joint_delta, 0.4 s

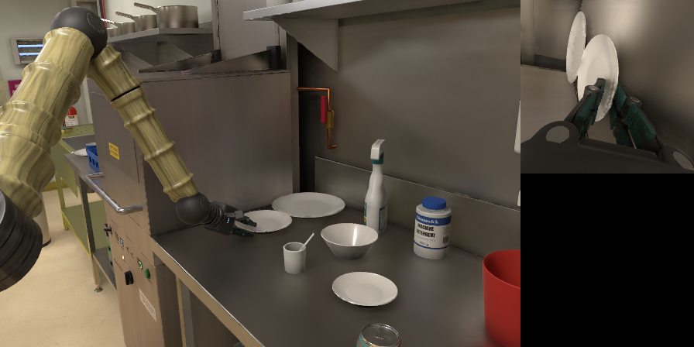R joints 128 -8 -24 123 5 44 116, 743 -466 928, 73 -43 -53, -46 26 -85, 19. Torso joints 639. Camera -425 -712 1425, 95 16 -27, 15 -99 -4

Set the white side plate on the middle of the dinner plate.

R500501500500500500500481
